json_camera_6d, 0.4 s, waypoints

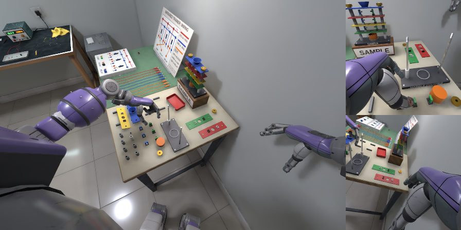R 322 109 419, -17 59 79, -16 -80 57, 96, tips 15 -12 123, 21 106 124, 4 106 125, -13 107 122. L -99 20 629, 30 84 46, -83 47 -30, 33, tips 15 -14 124, 15 -80 126, 6 -43 72, -10 -41 65. Base. Camera 605, 0 -58 -82
{"right": {"position": [0.322, 0.109, 0.419], "rotation": [-0.972, 0.030, -0.233, -0.162, -0.804, 0.572], "gripper": 0.096, "thumb": [0.015, -0.012, 0.123], "index": [0.021, 0.106, 0.124], "middle": [0.004, 0.106, 0.125], "ring": [-0.013, 0.107, 0.122]}, "left": {"position": [-0.099, 0.020, 0.629], "rotation": [0.467, 0.289, -0.836, -0.831, 0.465, -0.304], "gripper": 0.033, "thumb": [0.015, -0.014, 0.124], "index": [0.015, -0.080, 0.126], "middle": [0.006, -0.043, 0.072], "ring": [-0.010, -0.041, 0.065]}, "base": [0.000, 0.000, 0.000]}

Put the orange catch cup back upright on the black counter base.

{"right": {"position": [0.322, 0.109, 0.419], "rotation": [-0.972, 0.030, -0.233, -0.162, -0.804, 0.573], "gripper": 0.096, "thumb": [0.015, -0.012, 0.123], "index": [0.021, 0.106, 0.124], "middle": [0.004, 0.106, 0.125], "ring": [-0.013, 0.107, 0.122]}, "left": {"position": [-0.092, 0.075, 0.604], "rotation": [0.240, 0.275, -0.931, -0.952, 0.256, -0.170], "gripper": 0.034, "thumb": [0.015, -0.014, 0.124], "index": [0.015, -0.081, 0.126], "middle": [0.006, -0.043, 0.074], "ring": [-0.010, -0.040, 0.066]}, "base": [0.000, 0.000, 0.000]}
